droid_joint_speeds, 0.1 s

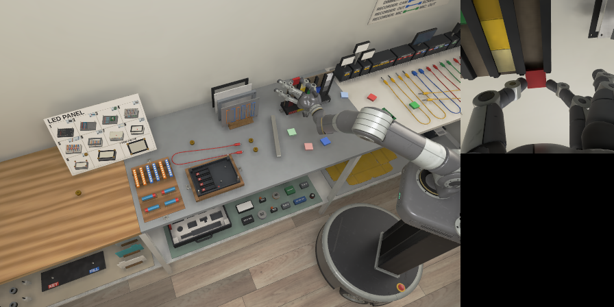R joints -17 59 -39 112 59 -70 -48, 724 -329 218, 71 -70 5, 69 71 14, 36, tips 0 -32 176, 30 109 169, 0 28 178, -30 110 168. Torso joints 793. Base. Camera 571 852 1334, 22 -50 -84, -92 -40 0

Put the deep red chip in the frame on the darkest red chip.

[0.01, 0.04, 0.01, -0.02, 0.02, -0.01, 0.02, 0.86, 0.000, 0.000, 0.000, 0.000, 0.009, -0.007, 0.000, 0.009, 0.002, 0.000, 0.000, 0.000, 0.000, 0.000, 0.000, 0.00]
